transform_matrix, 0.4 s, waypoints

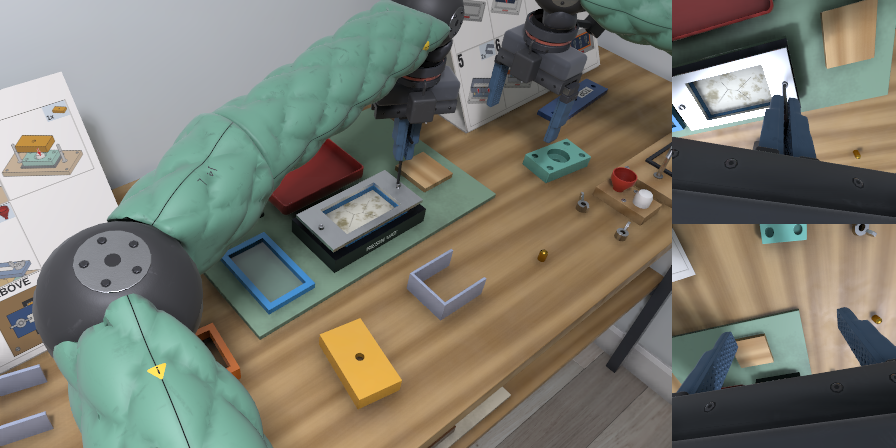R 718 -490 138, 0 0 -100, -100 -1 0, 100. L 774 -299 120, 0 0 -100, -44 -90 0, 4. Base. Camera 302 246 667, 53 -48 -70, -63 -78 6
right matrix: 0.007 -1.000 0.004 0.718 -1.000 -0.007 0.002 -0.490 -0.002 -0.004 -1.000 0.138; gripper: 0.100
left matrix: 0.897 -0.442 -0.004 0.774 -0.442 -0.897 0.001 -0.299 -0.004 0.001 -1.000 0.120; gripper: 0.004
base: 0.000 0.000 0.000

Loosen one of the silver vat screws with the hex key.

left matrix: 0.897 -0.442 -0.002 0.773 -0.442 -0.897 0.001 -0.299 -0.002 0.000 -1.000 0.116; gripper: 0.000
